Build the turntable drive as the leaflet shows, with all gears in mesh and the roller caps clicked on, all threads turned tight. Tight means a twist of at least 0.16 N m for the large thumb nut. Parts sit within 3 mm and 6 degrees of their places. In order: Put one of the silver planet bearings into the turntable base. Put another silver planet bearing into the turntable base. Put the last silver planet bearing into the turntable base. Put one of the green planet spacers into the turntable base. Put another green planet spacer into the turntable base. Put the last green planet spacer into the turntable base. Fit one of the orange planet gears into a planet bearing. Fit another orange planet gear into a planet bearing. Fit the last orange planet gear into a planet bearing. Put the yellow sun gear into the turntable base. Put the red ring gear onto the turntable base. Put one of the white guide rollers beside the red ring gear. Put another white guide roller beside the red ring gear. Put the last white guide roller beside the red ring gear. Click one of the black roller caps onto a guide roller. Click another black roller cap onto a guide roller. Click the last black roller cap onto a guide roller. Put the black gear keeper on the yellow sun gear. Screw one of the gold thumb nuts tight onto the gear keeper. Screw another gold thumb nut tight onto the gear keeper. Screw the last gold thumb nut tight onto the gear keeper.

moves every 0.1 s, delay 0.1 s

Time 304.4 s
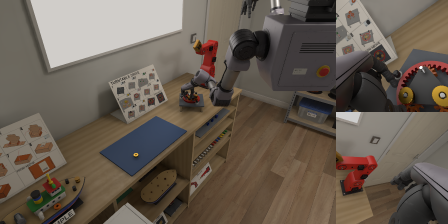C533 R621562621500600500500500600096t515488623i526605624m505606625r484606622l460602603e653576555 L535698602500600500584500446018t517477624i522432625m505457574r489460566l473463559e570647508

L507500507t500501500
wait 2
Lt501501500
L500500500
L501500501
Lt500499500i500501500
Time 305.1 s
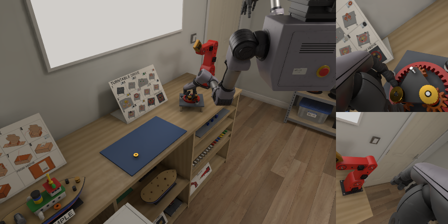C533 R622562622500600500500500600096t515488623i526605624m505606625r484606622l460602603e653576555 L539699605500600500584500446017t515476624i522432625m505457574r489460566l473463559e573647510

Lt500496500i500504500
L500500500
Lt500496500i500504500
Lt501500500i500501500
Lt502485496i499516495m500500498r500500499l500500499
Lt503470488i497530486m500500497r500500497l500500497
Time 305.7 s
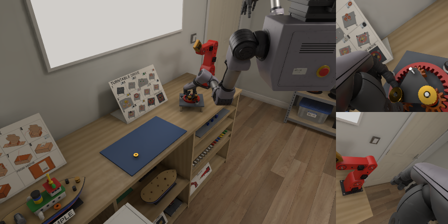C533 R622562622500600500500500600096t515488623i526605624m505606625r484606622l460602603e653576555 L539698605500600500584500446013t515473624i522434626m505457574r489460566l473463559e573646511

L500500500t505460481i497538478m500500497
L500499500500501500500m500500497r500500497
L498499499500507500500t506462481i497537478m500500497r500500497l500500498
L497499498499514501500i497537479m500500497l500500498
L497499498499517501500i497536479m500500497r500500497l500500498
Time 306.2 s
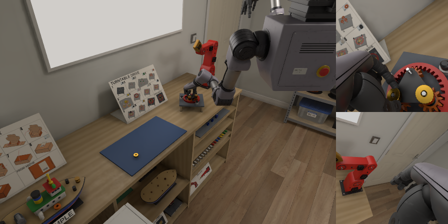C533 R622562622500600500500500600096t515488623i526605624m505606625r484606622l460602603e653576555 L540699606501600501580500440007t513469623i522438624m505457569r489460561l473463556e573647510

L496499499500517500500t506463482i497536480m500500497r500499497l500499498
L496499498500514500500t505465484i497534482m500500497l500499498
L496499498500509501500t504467485i497532483m500500497r500499498l500499498
L496500499500507501500t502468486i497531484r500499498l500499498
L496500499500507500500t502470487i498529485m500499498
